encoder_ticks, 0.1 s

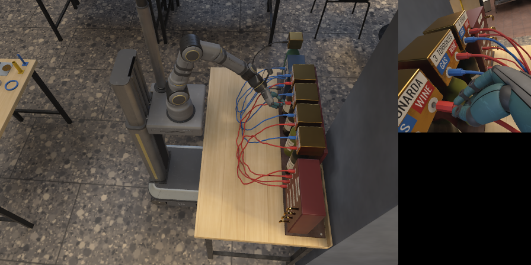R joints -17 12 -4 122 92 -38 24, 551 -7 310, 87 12 -49, -1 -97 -26, 0, tips 12 32 104, 17 46 105, 2 41 105. Torso joints 576. Base. Camera 297 -903 1476, -9 52 -85, 100 8 -5
1859,2181,2006,3433,3094,1611,2319,0,12,32,104,17,46,105,2,41,105,576,0,0,2048

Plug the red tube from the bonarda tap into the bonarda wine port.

1865,2215,2004,3389,3102,1620,2303,0,14,39,103,17,41,104,4,38,104,576,0,0,2048
